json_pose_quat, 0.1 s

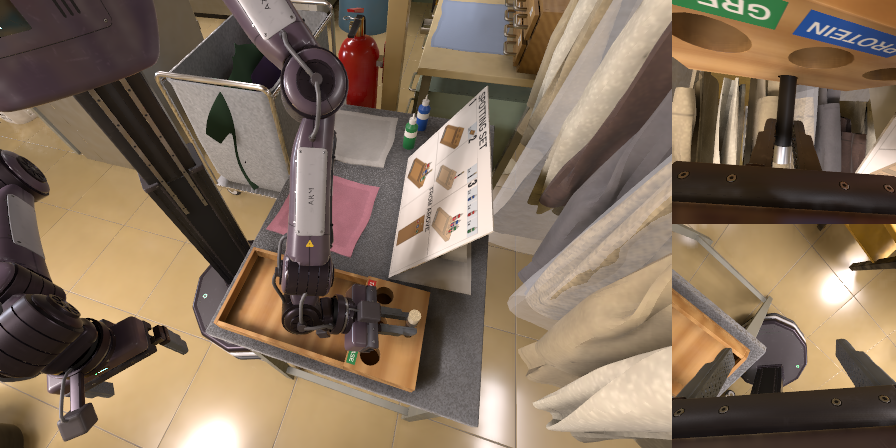R 421 -139 180, 0 0 -100, 0 -100 0, 110. L 581 284 106, 52 78 -36, -83 55 0, 17. Base. Camera 671 108 701, -50 25 -83, 52 85 -6
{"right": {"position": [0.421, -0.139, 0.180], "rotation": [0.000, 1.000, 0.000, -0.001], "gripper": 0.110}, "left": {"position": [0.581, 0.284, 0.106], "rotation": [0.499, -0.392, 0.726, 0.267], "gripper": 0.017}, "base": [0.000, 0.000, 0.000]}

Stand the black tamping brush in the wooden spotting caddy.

{"left": {"position": [0.581, 0.284, 0.101], "gripper": 0.000}}
